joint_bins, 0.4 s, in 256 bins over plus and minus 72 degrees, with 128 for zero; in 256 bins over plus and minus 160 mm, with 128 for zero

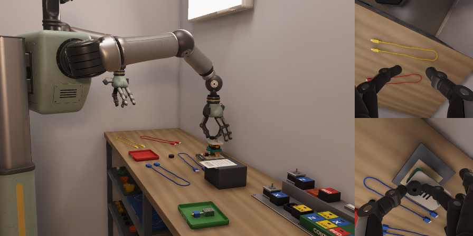R joints 104 12 -132 56 -63 33 -151, 685 -194 106, 0 0 -100, 31 -95 0, 23, tips 0 -20 144, 23 79 144, 0 20 146, -23 80 144. L joints 128 49 -127 110 -75 20 55, 502 306 209, 0 -1 -100, 0 100 -1, 39, tips 0 29 145, 23 -102 129, 0 -28 146, -23 -103 129. Torso joints 771. Base. Camera -393 -1235 431, 63 76 -16, 77 -64 2

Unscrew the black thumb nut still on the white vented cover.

125 129 135 125 121 123 153 56 128 126 128 128 131 127 128 131 128 128 131 126 128 128 128 128 128 128 128 81 128 128 128 128 128 128 128 128 128 128 128 128 128 128 128 128
